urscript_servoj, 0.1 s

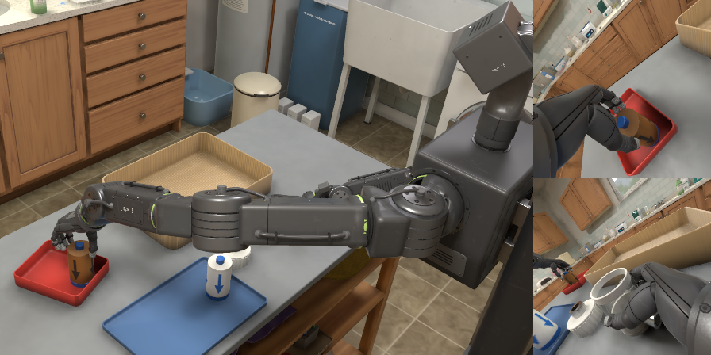R joints 32 33 -68 90 77 2 46, 503 26 846, 0 96 -28, 100 0 0, 57, tips 13 5 104, 18 74 106, 4 75 105, -10 76 102, -23 73 92. L joints 88 48 -116 53 92 -32 23, 669 440 898, 0 0 -100, -98 -18 0, 53, tips 13 -5 105, 18 -70 106, 3 -71 106, -11 -63 102, -23 -65 92. Torso joints 741. Base. Camera -212 1010 1800, 49 -67 -56, -76 -64 11
servoj([0.5524, 0.5821, -1.1919, 1.5686, 1.3471, 0.0316, 0.8011]) # right
rq_move(75) # right
set_thumb([0.013, 0.005, 0.104]) # right
set_index([0.018, 0.074, 0.106]) # right
set_middle([0.004, 0.075, 0.105]) # right
set_ring([-0.010, 0.076, 0.102]) # right
set_little([-0.023, 0.073, 0.092]) # right
servoj([1.5390, 0.8299, -2.0333, 0.9271, 1.6046, -0.5502, 0.3975]) # left
rq_move(88) # left
set_thumb([0.013, -0.005, 0.105]) # left
set_index([0.018, -0.070, 0.106]) # left
set_middle([0.003, -0.071, 0.106]) # left
set_ring([-0.011, -0.063, 0.102]) # left
set_little([-0.023, -0.065, 0.092]) # left
set_torso([0.741])
set_base([0.000, 0.000, 0.0000])

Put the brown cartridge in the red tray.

servoj([0.5537, 0.5824, -1.1946, 1.5688, 1.3481, 0.0335, 0.8035]) # right
rq_move(122) # right
set_thumb([0.013, 0.044, 0.095]) # right
set_index([0.017, 0.056, 0.104]) # right
set_middle([0.004, 0.065, 0.104]) # right
set_ring([-0.009, 0.070, 0.102]) # right
set_little([-0.022, 0.070, 0.092]) # right
servoj([1.6002, 0.8686, -2.0452, 1.0094, 1.5591, -0.5878, 0.4455]) # left
rq_move(18) # left
set_thumb([0.013, 0.007, 0.104]) # left
set_index([0.018, -0.084, 0.105]) # left
set_middle([0.003, -0.085, 0.105]) # left
set_ring([-0.011, -0.083, 0.102]) # left
set_little([-0.023, -0.084, 0.088]) # left
set_base([0.000, 0.000, 0.0002])
